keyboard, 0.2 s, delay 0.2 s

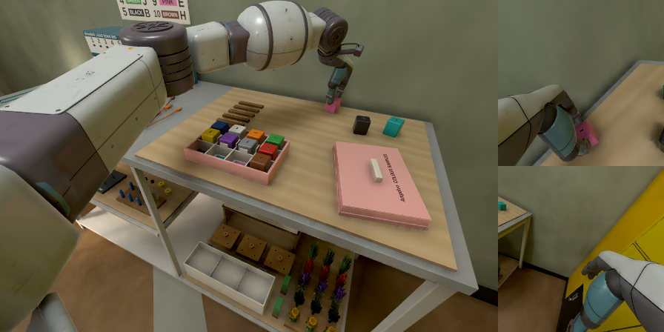R 704 131 -84, 0 100 0, 64 0 77, 119, tips 21 -14 152, 30 130 154, 6 130 155. L 304 315 780, 2 100 3, -66 4 -75, 19, tips 22 -29 153, 23 -84 155, 9 -54 89. Base. Head 40 39. Camera 379, 0 63 78, 100 0 0

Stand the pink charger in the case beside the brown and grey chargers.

L> a11 r21 s11 e3 l1 x15 index 0 1 -1 middle 0 0 -3
